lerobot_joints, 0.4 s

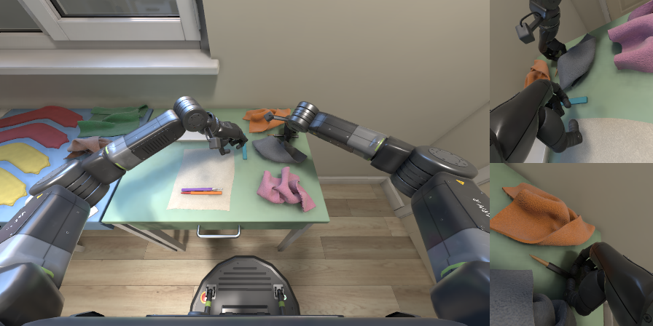R joints 75 32 -81 79 -141 65 -115, 641 -173 756, 0 0 -100, 99 -16 0, 1, tips 17 35 106, 19 56 108, 6 45 64, -10 42 58, -22 41 52. L joints 67 31 -63 94 68 -65 -5, 526 43 805, 0 1 -100, -50 87 1, 12, tips 17 -28 106, 17 -66 108, 6 -43 74, -10 -40 66, -22 -39 60. Torso joints 215. Base. Head 0 48. Camera 130 0 1291, 58 0 -82, 0 -100 0
{"right_j1.pos": 75.2, "right_j2.pos": 31.8, "right_j3.pos": -80.6, "right_j4.pos": 79.4, "right_j5.pos": -140.7, "right_j6.pos": 65.4, "right_j7.pos": -115.2, "right_grip.pos": 1, "right_thumb_x.pos": 17.3, "right_thumb_y.pos": 34.6, "right_thumb_z.pos": 105.9, "right_index_x.pos": 19.0, "right_index_y.pos": 55.7, "right_index_z.pos": 107.5, "right_middle_x.pos": 6.5, "right_middle_y.pos": 44.7, "right_middle_z.pos": 64.4, "right_ring_x.pos": -10.0, "right_ring_y.pos": 41.7, "right_ring_z.pos": 57.6, "right_little_x.pos": -21.7, "right_little_y.pos": 41.4, "right_little_z.pos": 52.2, "left_j1.pos": 66.7, "left_j2.pos": 30.6, "left_j3.pos": -63.3, "left_j4.pos": 94.3, "left_j5.pos": 67.9, "left_j6.pos": -64.7, "left_j7.pos": -5.4, "left_grip.pos": 13, "left_thumb_x.pos": 17.2, "left_thumb_y.pos": -27.5, "left_thumb_z.pos": 106.3, "left_index_x.pos": 17.5, "left_index_y.pos": -66.2, "left_index_z.pos": 107.9, "left_middle_x.pos": 6.0, "left_middle_y.pos": -43.2, "left_middle_z.pos": 74.2, "left_ring_x.pos": -9.9, "left_ring_y.pos": -39.8, "left_ring_z.pos": 65.7, "left_little_x.pos": -21.7, "left_little_y.pos": -38.9, "left_little_z.pos": 59.5, "t1.pos": 215.4, "forward.pos": 0.0, "left.pos": 0.0, "turn_left.pos": 0.0, "pan.pos": 0.1, "tilt.pos": 47.9}

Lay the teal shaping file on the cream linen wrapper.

{"right_j1.pos": 75.2, "right_j2.pos": 31.8, "right_j3.pos": -80.6, "right_j4.pos": 79.3, "right_j5.pos": -140.7, "right_j6.pos": 65.4, "right_j7.pos": -115.2, "right_grip.pos": 0, "right_thumb_x.pos": 18.3, "right_thumb_y.pos": 37.8, "right_thumb_z.pos": 104.7, "right_index_x.pos": 19.6, "right_index_y.pos": 51.8, "right_index_z.pos": 105.7, "right_middle_x.pos": 6.5, "right_middle_y.pos": 44.8, "right_middle_z.pos": 64.4, "right_ring_x.pos": -10.4, "right_ring_y.pos": 41.2, "right_ring_z.pos": 58.0, "right_little_x.pos": -21.4, "right_little_y.pos": 41.4, "right_little_z.pos": 52.1, "left_j1.pos": 70.3, "left_j2.pos": 23.0, "left_j3.pos": -62.9, "left_j4.pos": 78.3, "left_j5.pos": 79.6, "left_j6.pos": -66.8, "left_j7.pos": -29.3, "left_grip.pos": 14, "left_thumb_x.pos": 17.2, "left_thumb_y.pos": -26.5, "left_thumb_z.pos": 106.3, "left_index_x.pos": 17.4, "left_index_y.pos": -66.7, "left_index_z.pos": 107.9, "left_middle_x.pos": 5.7, "left_middle_y.pos": -43.5, "left_middle_z.pos": 73.8, "left_ring_x.pos": -9.9, "left_ring_y.pos": -39.7, "left_ring_z.pos": 65.7, "left_little_x.pos": -21.3, "left_little_y.pos": -39.4, "left_little_z.pos": 59.1, "t1.pos": 215.4, "forward.pos": 0.0, "left.pos": 0.0, "turn_left.pos": 0.0, "pan.pos": 0.2, "tilt.pos": 48.0}
